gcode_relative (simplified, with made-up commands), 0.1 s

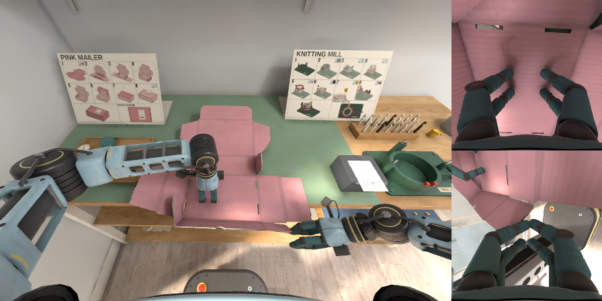R 245 -200 826, 1 77 -64, 0 -64 -77, 0, tips 18 -2 127, 19 11 131, -19 10 131, -19 -10 131. L 394 54 817, 0 1 -100, 100 0 0, 40, tips 19 29 131, 19 -28 131, -19 -29 131, -19 31 131. Base. Head 0 51. Camera 125 -3 1372, 63 0 -78, 0 -100 0

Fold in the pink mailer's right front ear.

T1 G91 G1 X-0.5 Y4.3 Z-0.9 A0.0 B0.0 C0.0 S4.4
T1 M100 (thumb) -0.2 -1.4 0.4
T2 G91 G1 X0.0 Y0.0 Z0.0 A0.0 B0.0 C0.0 S45.7
